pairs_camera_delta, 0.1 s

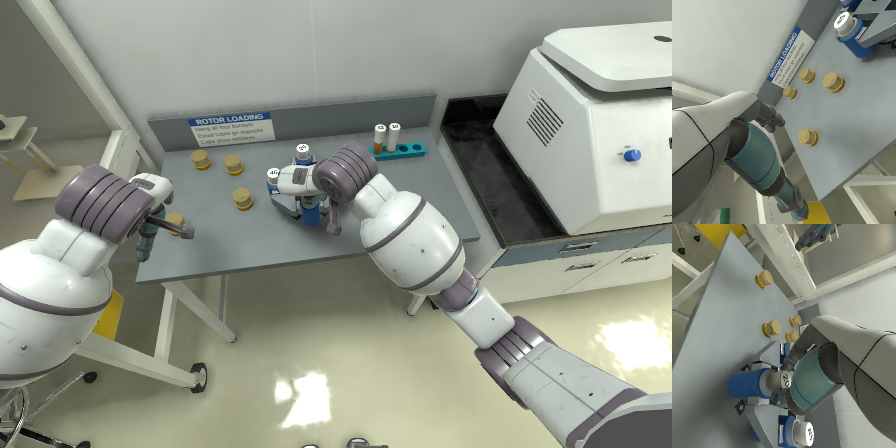R -72 -76 767, 11 10 99, -96 -26 14, 15, tips 22 32 153, 23 80 155, 9 55 79. L -383 -1 645, -42 52 74, 6 83 -55, 119, tips 21 14 152, 34 -129 154, 9 -130 155. Base. Camera 1499, 0 -56 -83

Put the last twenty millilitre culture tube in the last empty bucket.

R: position x=+0 y=+0 z=+0 rotation rx=+0.0 ry=-0.1 rz=+0.0 grip=-15 thumb thumb_x=+1 thumb_y=+9 thumb_z=-2 index index_x=+1 index_y=-9 index_z=-2 middle middle_x=+0 middle_y=+0 middle_z=+0 | L: position x=-5 y=-9 z=+0 rotation rx=+0.0 ry=-0.3 rz=-2.2 grip=-5 thumb thumb_x=+0 thumb_y=-7 thumb_z=+2 index index_x=+0 index_y=+4 index_z=+1 middle middle_x=+0 middle_y=+3 middle_z=+0 | base forward=+0 left=+0 turn_left=+0.0
